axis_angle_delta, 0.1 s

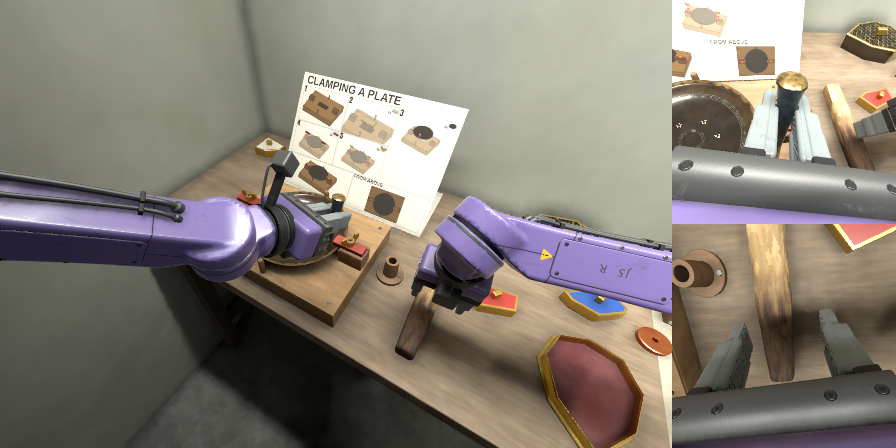R 413 -159 93, 22 -7 -97, -39 -92 -2, 66. L 484 20 207, 67 -59 -45, -68 -74 -4, 17. Base. Head 3 46. Camera 131 5 552, 70 3 -72, 5 -100 0

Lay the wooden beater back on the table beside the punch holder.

right position: 4.2 -5.1 1.9; rotation: -0.14 -0.74 0.65 11.5
left position: 1.9 -6.7 0.3; rotation: -0.26 -0.36 0.90 11.7; gripper: 0.0
base: 0.0 0.0 0.0
